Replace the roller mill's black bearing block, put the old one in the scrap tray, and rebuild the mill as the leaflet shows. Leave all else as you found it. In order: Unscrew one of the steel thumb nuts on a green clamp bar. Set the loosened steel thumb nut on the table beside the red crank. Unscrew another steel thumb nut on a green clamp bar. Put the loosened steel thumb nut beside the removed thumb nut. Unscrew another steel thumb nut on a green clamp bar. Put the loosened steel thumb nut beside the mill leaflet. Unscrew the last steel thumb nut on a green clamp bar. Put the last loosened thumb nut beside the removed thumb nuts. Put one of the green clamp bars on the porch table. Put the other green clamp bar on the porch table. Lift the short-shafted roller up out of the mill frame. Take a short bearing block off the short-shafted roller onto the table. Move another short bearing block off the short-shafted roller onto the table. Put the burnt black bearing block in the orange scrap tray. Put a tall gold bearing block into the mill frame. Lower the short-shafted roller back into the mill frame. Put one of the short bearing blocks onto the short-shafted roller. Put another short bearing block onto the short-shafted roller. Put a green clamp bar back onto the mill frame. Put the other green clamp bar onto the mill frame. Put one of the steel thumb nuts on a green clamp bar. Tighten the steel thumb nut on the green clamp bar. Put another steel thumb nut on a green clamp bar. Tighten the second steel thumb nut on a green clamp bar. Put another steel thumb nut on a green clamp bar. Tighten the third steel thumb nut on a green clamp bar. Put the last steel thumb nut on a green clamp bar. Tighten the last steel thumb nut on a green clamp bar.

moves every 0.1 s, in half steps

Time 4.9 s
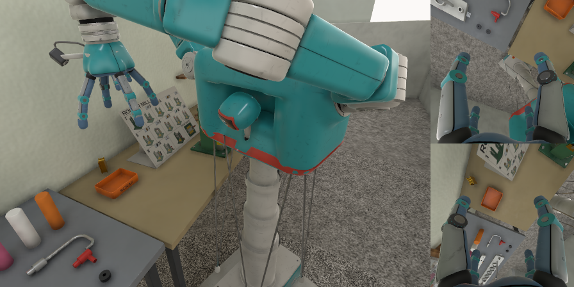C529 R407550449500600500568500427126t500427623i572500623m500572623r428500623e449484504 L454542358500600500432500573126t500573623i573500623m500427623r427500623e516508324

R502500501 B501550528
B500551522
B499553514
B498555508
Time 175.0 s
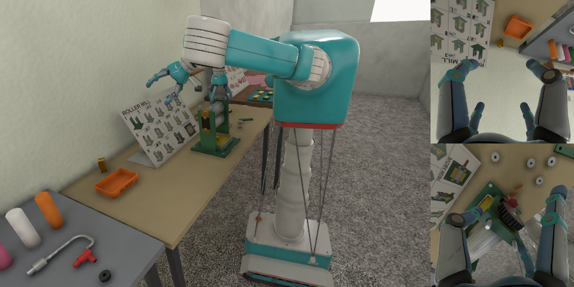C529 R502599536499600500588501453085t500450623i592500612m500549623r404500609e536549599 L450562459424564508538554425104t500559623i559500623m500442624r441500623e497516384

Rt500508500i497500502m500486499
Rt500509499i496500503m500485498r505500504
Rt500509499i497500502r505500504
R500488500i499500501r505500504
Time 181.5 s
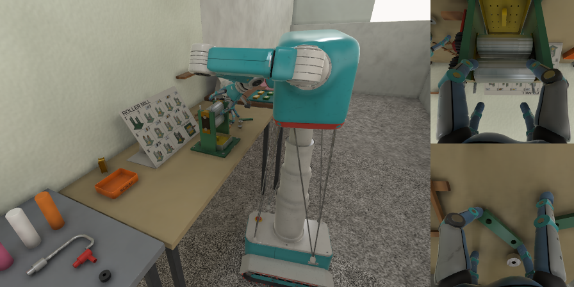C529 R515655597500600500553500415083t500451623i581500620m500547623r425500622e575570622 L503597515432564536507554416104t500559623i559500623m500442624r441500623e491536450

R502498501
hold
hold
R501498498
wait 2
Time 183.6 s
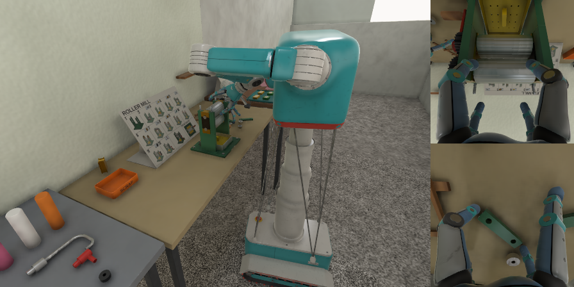C529 R515654597500600500553500415099t500444623i590500614m500556623r406500610e575570622 L503598515432564536507554416101t500557623i557500623m500443624r443500623e491536450

R501456498499500502500t500499500r498500499 L491524501t500495500i497500500m500503500r503500500
R499426496495494503500i504500497r499500499 L486528504i497500500m500503500r503500500
R495406488491486501500t500506500i506500495m500494500 L480526508t500502500i499500500r501500500
R485398474491482503500t500512500m500487500 L478524510t500493500i485500499m500514499r515500499
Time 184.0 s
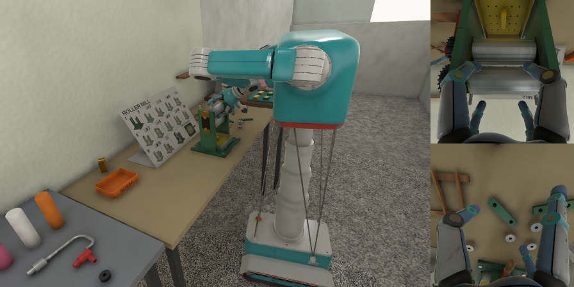C529 R514638595498600495558497419094t500447623i593500611m500554623r404500609e577562625 L499604516432564536507554416093t500554624i552500624m500447624r448500624e490539450

R477400461491482503500t500511500i504500496 L477522512t500499499i500500499m500500499r500500499
R472400455491482503500t500507500m500488500 L480518510t500491499i489500499m500512499r511500499
R472402455489484503500t500504500m500488500 L485514508t500499500i499500500m500504500r501500500
R472404455488484505500t500504500m500488500 Lt500491500i500500501m500511500r501500500
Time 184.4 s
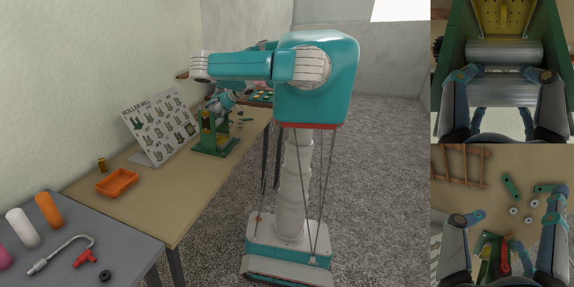C529 R507617585496599487568493427069t500456623i593500611m500539623r404500608e573555626 L495608518432564536507554416079t500547623i547500623m500455623r454500623e490541449

R470402455490482505500t500506500m500488500 L500502500t500502500i498500500m500502500r502500500
R470402455490482505500t500511500m500493500 L500502500t500493500i482500498m500516498r517500498
R470400455490482505500t500512500m500495500 Lt500483497i468500492m500529493r530500493
R472404455490484505500t500504500m500498500 Lt500477495i463500488m500536488r536500489
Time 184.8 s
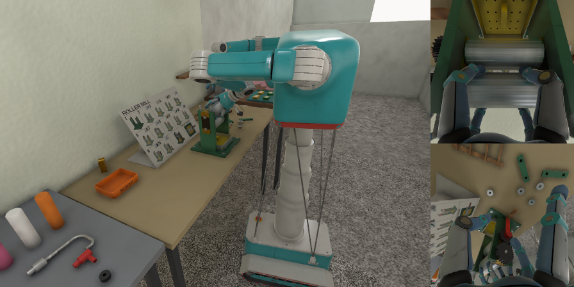C529 R500595575494598479577491437048t500468623i593500612m500530623r404500608e566548623 L495608519432564536507555417075t500545623i545500623m500457623r456500623e490541449

R470402455490484505500t500506498i503500498m500487497r501500501
R470402455489484507500t500504500i504500497m500498500r499500500 Li464500489
R472406455491484508500t500508498i502500498m500491497r501500501 Li465500489m500534489
R475416460492486506500t500516495i498500501m500482492r504500503
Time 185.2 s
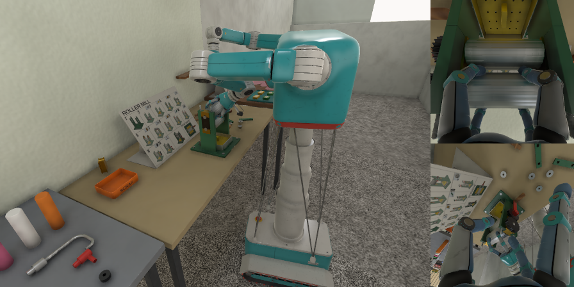C529 R494577567492596472584491446037t500473622i595500610m500524622r404500608e557542619 L495608519432564536507555416074t500544623i544500623m500457623r457500623e490541449

R479430466494488504500t500500501i502500498m500504501r500500501
R487450477494492504500i502500498
R492468485497494503500i502500498
Ri502500498m500506502
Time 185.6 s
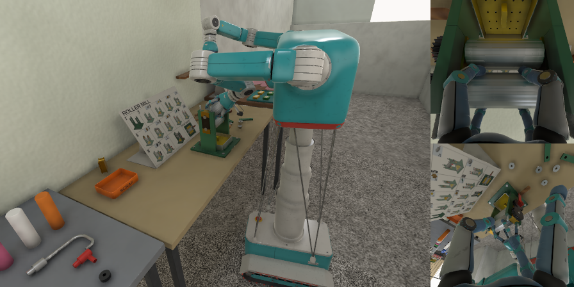C529 R490566561492594468588492453039t500473623i591500613m500526623r405500609e552538615 L495608519432564536507555416074t500544623i544500623m500457623r457500623e490541449

R499494497i504500496
hold
hold
L503496499
L501490498
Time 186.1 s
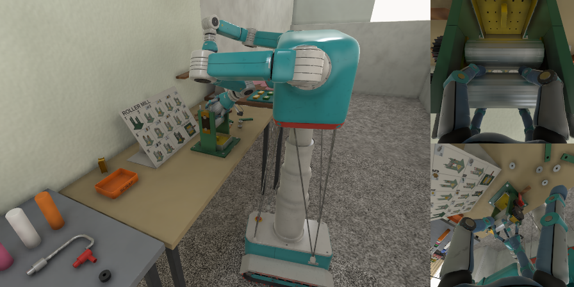C529 R490566561492594468588492453041t500473623i592500612m500527623r404500609e551537615 L495608519432564536507554416074t500544623i544500623m500457623r457500623e490541449

L500484500
L502478501
L502472501
L502470501
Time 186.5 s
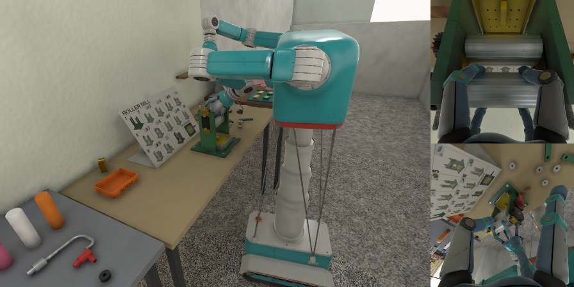C529 R490566561492594468588492453041t500473623i592500612m500527623r404500609e552537615 L495605519433565536507554416073t500544623i545500623m500458623r457500623e490539449

R504498499 L503472499
L503476499
L504470499
L504472499
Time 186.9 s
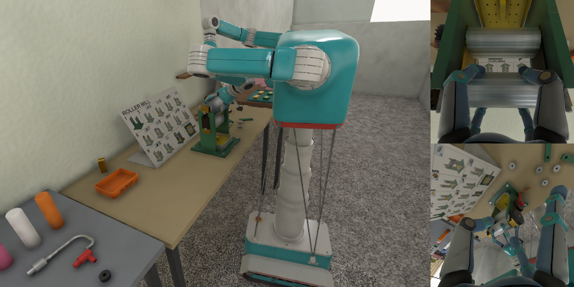C529 R490566561492594468588492453041t500473623i592500612m500527623r404500609e552537615 L495601519432564536507554416073t500544623i545500623m500458623r457500623e490536449

L504478499
L507484498
L504482499
L504484499
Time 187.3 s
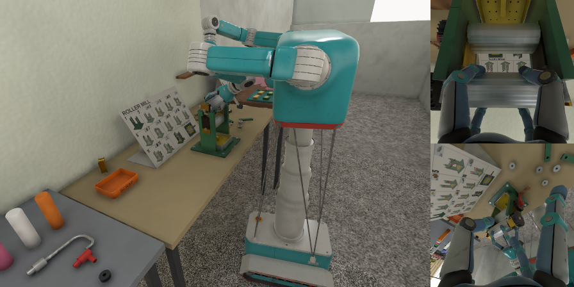C529 R490566561492594468588492453041t500473623i592500612m500527623r404500609e552537615 L495599519432564536507554416073t500544623i545500623m500458623r457500623e490535448

Li464499489m501534489
Li464499489m501534489
Li464499489m502534489
Li464499489m502533489
Li464499489m502533489
L503492499i464499489m502534489
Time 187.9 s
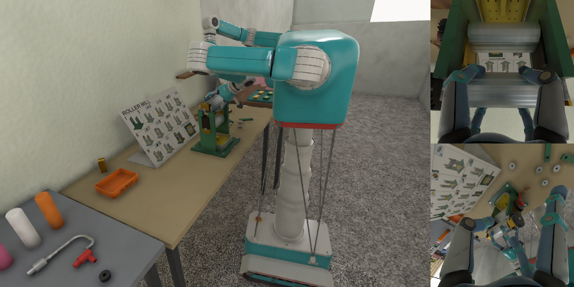C529 R490566561492594468588492453041t500473623i592500612m500527623r404500609e552537615 L495599519432564536507554416073t500544623i545500623m500458623r457500623e490534448

L500494500i464499489m502534489
L497494501i464499489m502533489
L497492501m502533489
L497490501m502533489e497510495
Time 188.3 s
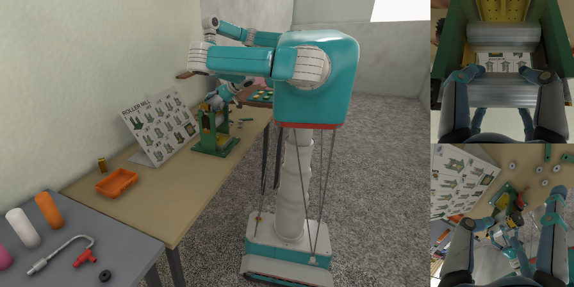C529 R490566561492594468588492453041t500473623i592500612m500527623r404500609e552537615 L494599519432564536507554416073t500545623i545500623m500458623r457500623e490534448

L499492502m502533489e497510495
Lm502533489e499502497
L502492501m502533489
L502492501m502533489
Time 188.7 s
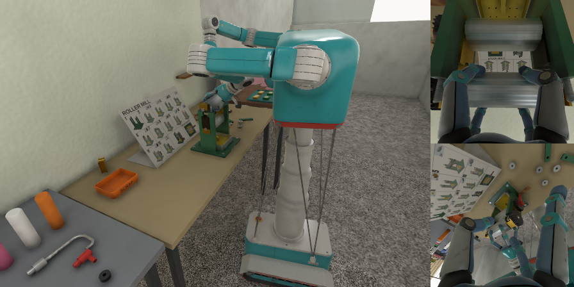C529 R490566561492594468588492453041t500473623i592500612m500527623r404500609e552537615 L494599519432564536507554416073t500545623i545500623m500458623r457500623e490536447

L500492500m503533489
L500492500m503533489
L500492500m503533489
L500490500m503533489
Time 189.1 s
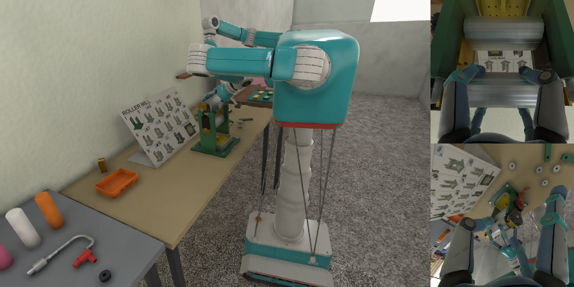C529 R490566561492594468588492453041t500473623i592500612m500527623r404500609e552537615 L493599520432564536507554416073t500545623i545500623m500458623r457500623e490536447

Lm503533489
Lm503533489
L502488501m503533489
Lm503533489
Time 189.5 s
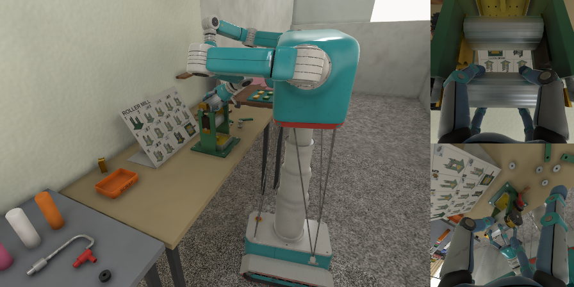C529 R490566561492594468588492453041t500473623i592500612m500527623r404500609e552537615 L493599520433565536507554416073t500545623i545500623m500458623r457500623e490535447

L503488499m503533489
L505488497m503533489
Lm504533489
L507490498m504533489
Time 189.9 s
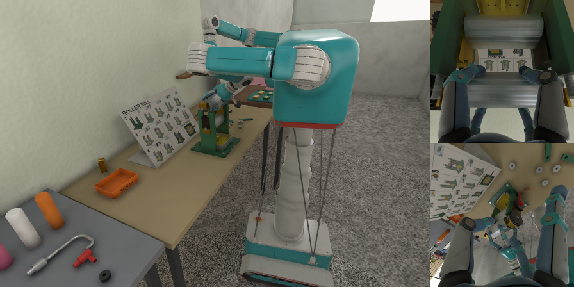C529 R490566561492594468588492453041t500473623i592500612m500527623r404500609e552537615 L493598520432564536507554416073t500545623i545500623m500458623r457500623e490535447

L508490496m504533489
Lm504533489
L507492498m504533489
Lm504533489
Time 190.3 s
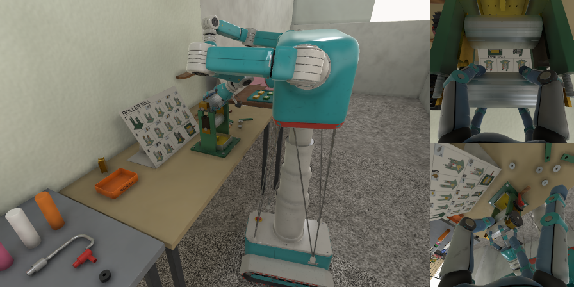C529 R490566561492594468588492453041t500473623i592500612m500527623r404500609e552537615 L493598519432564536507554416073t500545623i545500623m500458623r457500623e490535447

Lm504533489
L505490497503500499500m504533489
L507484498501500496500m504533489
L507474498500500494500m504533489r533500490
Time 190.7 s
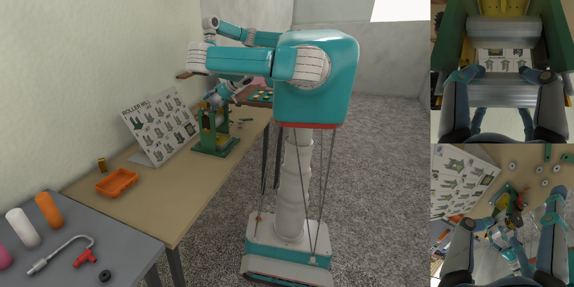C529 R490566561492594468588492453041t500473623i592500612m500527623r404500609e552537615 L494597519433565536508554416073t500545623i545500623m500458623r457500623e490534447

L509468499498502493500m504533489
L508464496498500493500m504533489
L507460498m504533489
L507456498m504533489
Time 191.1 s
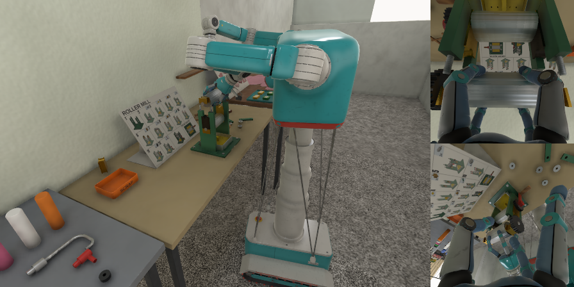C529 R490566561492594468588492453041t500473623i592500612m500527623r404500609e552537615 L494591519436569534510552415073t500545623i545500623m500458623r457500623e489530445

L507456498m504533489
L506456500m504533489
L511464510m505533489
L518474523m505533489
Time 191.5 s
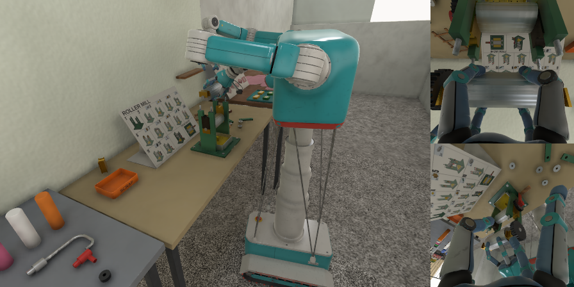C529 R490566561492594468588492453041t500473623i592500612m500527623r404500609e552537615 L495584521436569534510552415073t500545623i545500623m500458623r457500623e490525445

L524484531m505533489
L523488533m505533489
L523490533m505533489
L523490533m505533489r532500490
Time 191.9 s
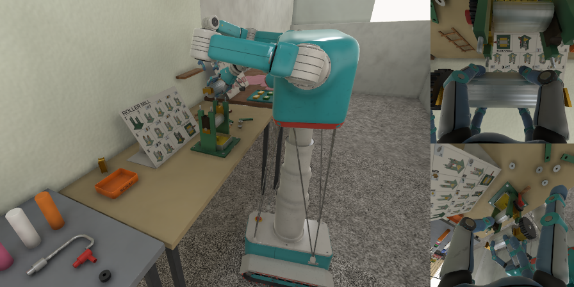C529 R490566561492594468588492453041t500473623i592500612m500527623r404500609e552537615 L499583528436569534510552415073t500545623i545500623m500458623r457500623e493525453

L523490533m505533489
L523490533m505533489
L521490532m505533489
L523490533m505533489
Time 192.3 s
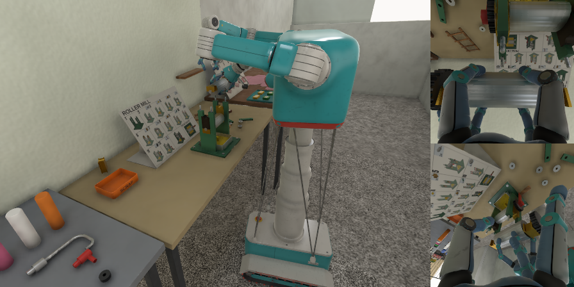C529 R490566561492594468588492453041t500473623i592500612m500527623r404500609e552537615 L503583536436568534510552415073t500545623i545500623m500458623r457500623e497525460

L523490533m505533489
L524490531m505533489
L519490527m505533489
L517490520m505533489
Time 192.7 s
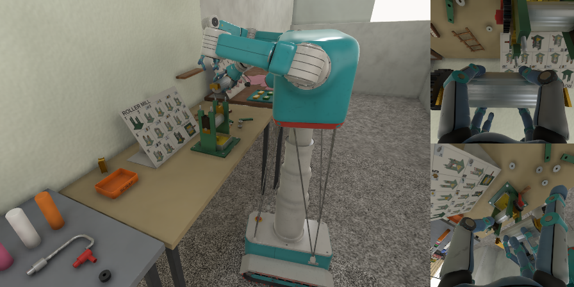C529 R490566561492594468588492453041t500473623i592500612m500527623r404500609e552537615 L506583542436568534510552415073t500545623i545500623m500458623r457500623e501526466

L511490510m505533489
L508492502m505533489
Lm505533489
Lm505533489
R504498499 Lm505533489
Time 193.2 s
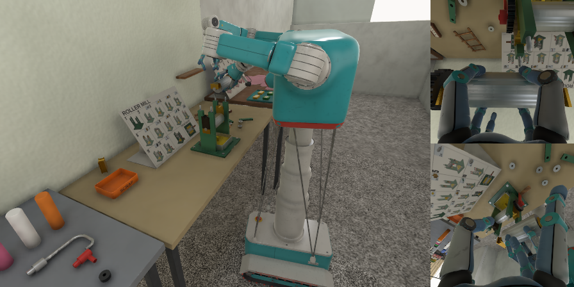C529 R490566561492594468588492453041t500473623i592500612m500527623r404500609e552537615 L507583543436568534510552415073t500545623i545500623m500458623r457500623e503526468

R515498507 Lm505533489
R527500515 Lm505533489r531500491
R545504529 Lm505533489
R562508535 Lm506533489
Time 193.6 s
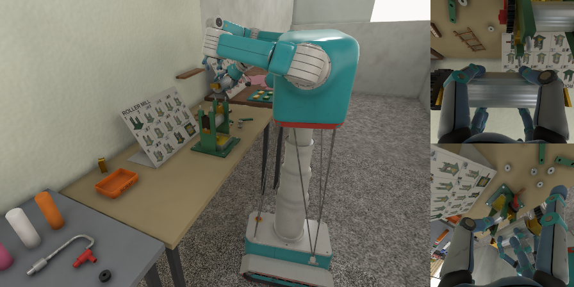C529 R496567566491594468588492453041t500473623i592500612m500527623r404500609e557538619 L507583543436568534510552415073t500545623i545500623m500458623r457500623e503526468

R577510521 Lm506533489
R582512501 Lm506533489
R569510482 Lm506533489
R554508475 Lm506533489
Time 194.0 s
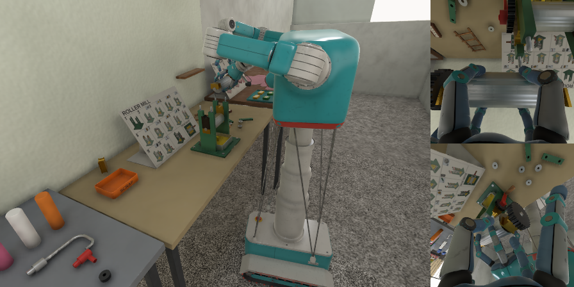C529 R510569566491594468588492453041t500473623i592500612m500527623r404500609e569538625 L507583543436568534510552415073t500545623i545500623m500458623r457500623e502526468

R536506478 Lm506533489
R526504485 Lm506533489
Lm506533489
Lm506533489
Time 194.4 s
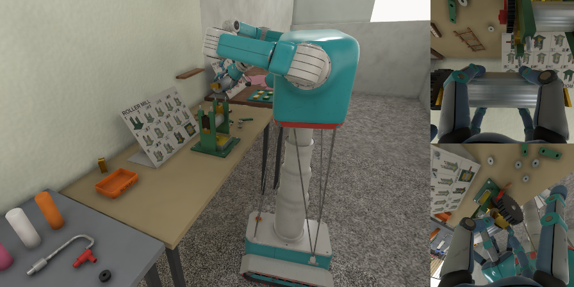C529 R515570562491594468588492453041t500473623i592500612m500527623r404500609e572537626 L507583543436568534510552415073t500545623i545500623m500458623r457500623e502526468

R503496499 Lm506533489
Lm506533489
Lm506533489
Lm506533489
Lm506533489
Lm506533489
Lm506533489
Lm506533489
R505498497 Lm506533489
Lm506533489
R505498497 Lm506533489
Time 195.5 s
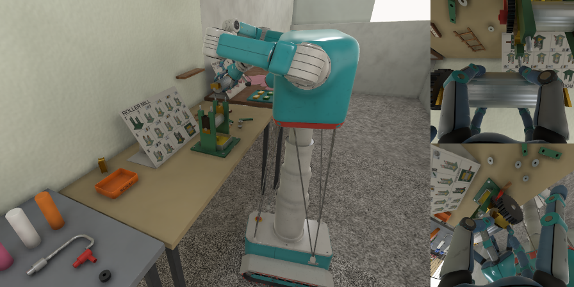C529 R516570562492594468588492453041t500473623i592500612m500527623r404500609e572537626 L507583543436568534510552415073t500545623i545500623m500458623r457500623e503526468

Lm506533489r530500492
Lm506533489
Lm507533489
R501502498 Lm507533489
R499510496497500501500 Lm507533489
